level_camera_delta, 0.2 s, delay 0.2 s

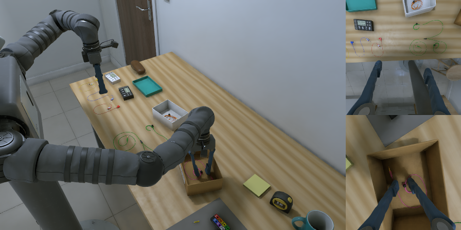R 87 895 701, 3 98 -21, -98 -1 -17, 27. L -338 635 989, 0 100 0, 33 0 -94, 124. Camera 917, -2 64 77, 100 4 0

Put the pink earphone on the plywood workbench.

R500504500500500500473
